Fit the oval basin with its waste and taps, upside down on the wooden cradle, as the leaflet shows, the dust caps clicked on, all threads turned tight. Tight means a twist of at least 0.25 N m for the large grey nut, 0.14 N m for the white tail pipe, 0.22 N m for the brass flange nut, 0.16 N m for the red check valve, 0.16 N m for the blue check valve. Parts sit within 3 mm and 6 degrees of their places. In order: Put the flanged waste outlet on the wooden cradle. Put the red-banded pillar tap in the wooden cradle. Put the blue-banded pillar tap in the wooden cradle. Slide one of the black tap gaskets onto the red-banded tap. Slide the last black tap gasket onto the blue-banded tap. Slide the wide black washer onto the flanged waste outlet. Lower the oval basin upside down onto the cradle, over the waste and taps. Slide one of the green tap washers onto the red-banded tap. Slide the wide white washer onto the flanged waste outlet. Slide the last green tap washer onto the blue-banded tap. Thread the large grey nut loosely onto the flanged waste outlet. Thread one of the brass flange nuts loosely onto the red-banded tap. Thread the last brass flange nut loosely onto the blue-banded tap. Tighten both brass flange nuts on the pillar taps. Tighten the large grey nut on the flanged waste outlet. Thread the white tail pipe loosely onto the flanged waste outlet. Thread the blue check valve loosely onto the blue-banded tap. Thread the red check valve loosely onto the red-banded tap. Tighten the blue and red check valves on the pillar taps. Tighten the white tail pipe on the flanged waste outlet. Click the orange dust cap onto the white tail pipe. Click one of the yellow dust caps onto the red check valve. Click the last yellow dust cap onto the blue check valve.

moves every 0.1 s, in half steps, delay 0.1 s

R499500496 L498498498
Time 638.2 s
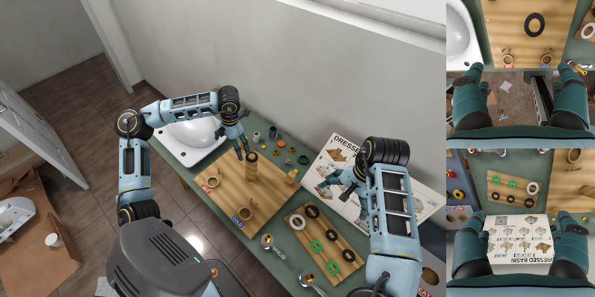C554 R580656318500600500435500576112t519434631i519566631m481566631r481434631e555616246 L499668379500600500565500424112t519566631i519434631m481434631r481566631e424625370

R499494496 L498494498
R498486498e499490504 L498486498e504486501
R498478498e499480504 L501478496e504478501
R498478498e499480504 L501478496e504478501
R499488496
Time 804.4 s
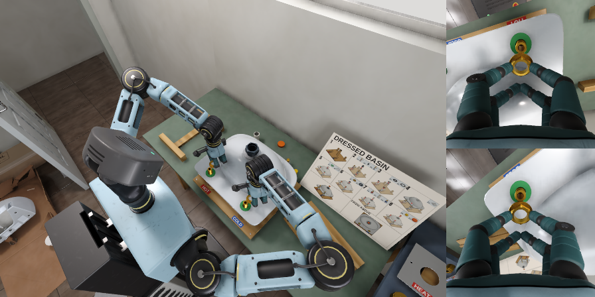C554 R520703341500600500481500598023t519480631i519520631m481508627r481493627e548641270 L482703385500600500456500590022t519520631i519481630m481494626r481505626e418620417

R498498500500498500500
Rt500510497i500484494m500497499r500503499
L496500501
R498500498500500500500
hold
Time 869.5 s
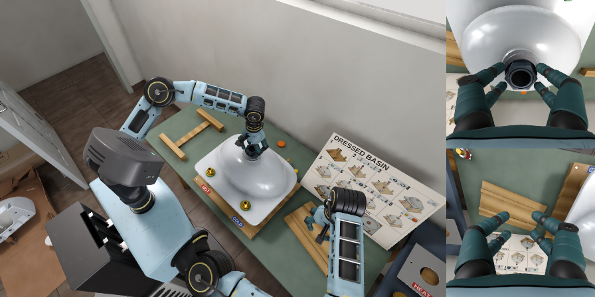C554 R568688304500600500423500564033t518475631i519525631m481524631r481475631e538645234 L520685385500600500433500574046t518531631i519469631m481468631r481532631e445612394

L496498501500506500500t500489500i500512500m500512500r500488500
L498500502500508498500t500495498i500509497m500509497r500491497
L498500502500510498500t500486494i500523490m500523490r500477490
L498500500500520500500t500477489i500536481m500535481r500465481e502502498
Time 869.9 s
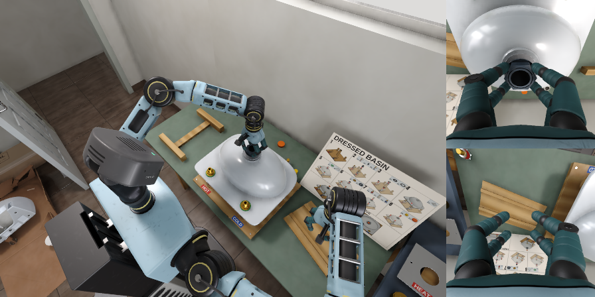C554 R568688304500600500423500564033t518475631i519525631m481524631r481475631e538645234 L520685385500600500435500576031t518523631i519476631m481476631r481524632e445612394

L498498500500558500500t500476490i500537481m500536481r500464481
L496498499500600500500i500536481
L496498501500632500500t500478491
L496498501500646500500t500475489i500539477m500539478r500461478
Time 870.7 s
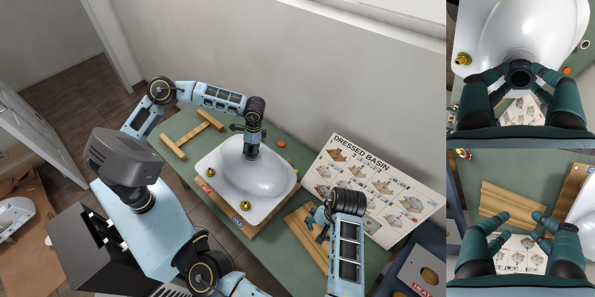C554 R568688304500600500423500564033t518475631i519525631m481524631r481475631e538645234 L520685385500600500550500587028t519522630i519477631m481477631r481523631e445619401

L496498501500650498500
L496498501500650498500
L496498501500650498500
L498498502502650498500
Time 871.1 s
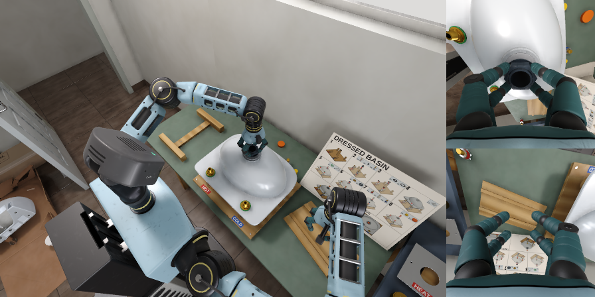C554 R568688304500600500423500564033t518475631i519525631m481524631r481475631e538645234 L520685385500600500598500518028t519522630i519477631m481477631r481522631e445623404

L498498502502650500500
L498498502500650500500e505520505
L498498502500650500500
L498498502500650498500
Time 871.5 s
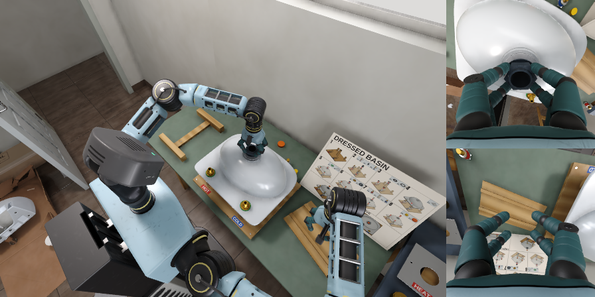C554 R568688304500600500423500564033t518475631i519525631m481524631r481475631e538645234 L520686385499600500577501436028t519522630i519477631m481477631r481522631e446627405

L498498502500650498500
L498498502500650498500
L498498502500652500500
L498498502500652500500e501514504
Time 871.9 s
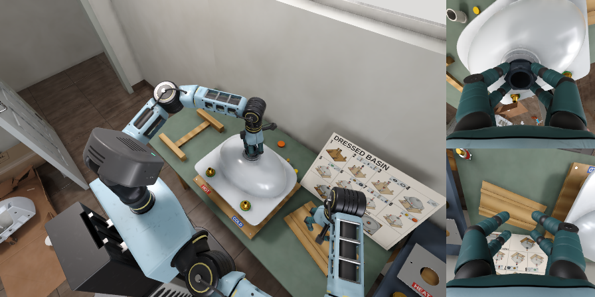C554 R568688304500600500423500564033t518475631i519525631m481524631r481475631e538645234 L519686385500600500501500400028t519522630i519477631m481478631r481523631e446630407

L498498502500650500500
L498498500500650500500
L498498500500650500500
L498498500500642500500
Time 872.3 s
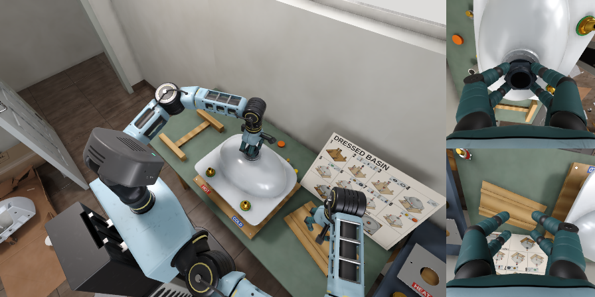C554 R568688304500600500423500564033t518475631i519525631m481524631r481475631e538645234 L519686385500600501424500435028t519522630i519477631m481478631r481523631e446633408

L498498500500602500500
L498498500500556500500
hold
hold
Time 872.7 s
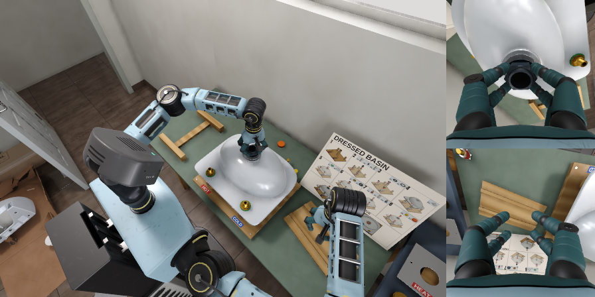C554 R568688304500600500423500564033t518475631i519525631m481524631r481475631e538645234 L520686385500600501401500484028t519522630i519477631m481478631r481523631e446635408

hold
hold
L498498500500498500500t499487496i501522492m501522492r501478492
L498498500500496500500t500499500i500499500m500499500r500499500
L498498500500494500500t500502500i500498500m500498500r500502500
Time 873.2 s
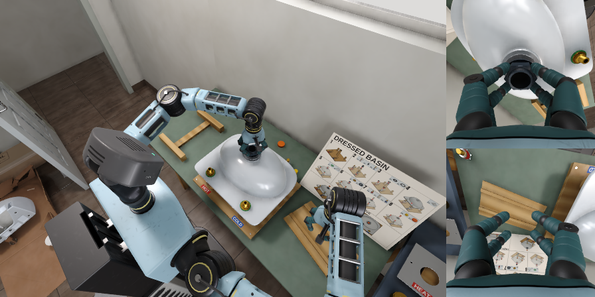C554 R568688304500600500423500564033t518475631i519525631m481524631r481475631e538645234 L520686385500600501401500485030t519523630i519477631m481477631r481523631e446635408

L498498500500486500500t500504500i500496500m500496500r500504500
L498498500498446500500t500507500i500493500m500493500r500507500
L496498499498402500500t500507501i500493500m500493500r500508500e499486496
L496498499500370500500i500495500m500495500r500505500
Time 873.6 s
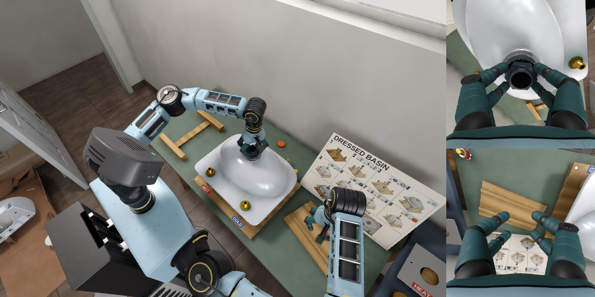C554 R568689304500600500423500564033t518475631i519525631m481524631r481475631e538645234 L520686385500600500408500461043t519530630i519470631m481471631r481530631e446634408

L496498499500356500500t500502501i500498500r500502500
L496500501500352500500
L496500501500350498500
L496500501500350498500e499482494
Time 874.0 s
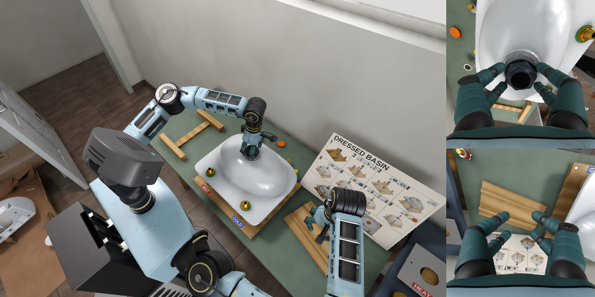C554 R568688304500600500423500564033t518475631i519525631m481524631r481475631e538645234 L520686385500600500468500405047t519532631i519469631m481469631r481532631e446631407

L496498499500350498500
L496498499500350500500
L496498499500350500500
L498498500500352500500e502480488
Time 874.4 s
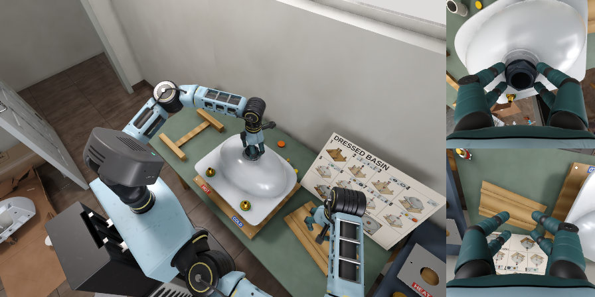C554 R568688304500600500423500564033t518475631i519525631m481524631r481475631e538645234 L519686385500600500552500415047t519532631i519469631m481469631r481532631e445628406

L498498500500352500500
L498498500500350500500
L496500499500350500500
L496498499500350498500e500476484
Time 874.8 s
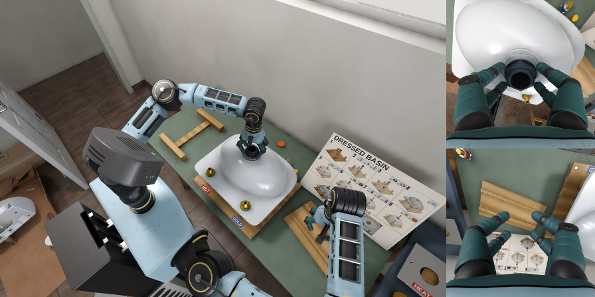C554 R568688304500600500423500564033t518475631i519525631m481524631r481475631e538645234 L520686385500600500599500484047t519532631i519469631m481468631r481532631e445625404

L496498499500350500500
L496498499500350500500
L496498499500350500500
L498500502500350500500
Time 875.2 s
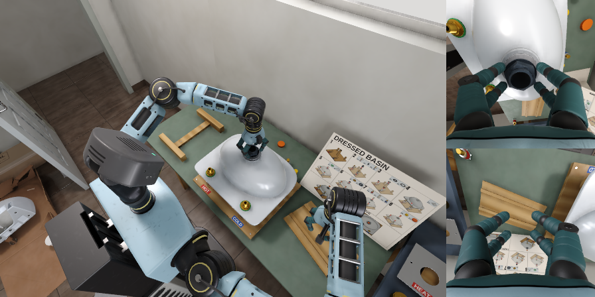C554 R568688304500600500423500564033t518475631i519525631m481524631r481475631e538645234 L520686385500600500576500565047t519532631i519469631m481469631r481532631e445620402

L498498502500352500500e504474476
L498498500500352500500
L496498499500350500500
L496498499500350498500
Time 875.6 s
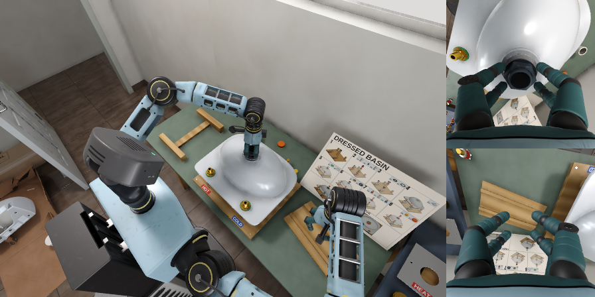C554 R568688304500600500423500564033t518475631i519525631m481524631r481475631e538645234 L520686385500600500500500600047t519532631i519469631m481469631r481532631e445616398

L496498499500358500500
L498498502500398500500
hold
hold
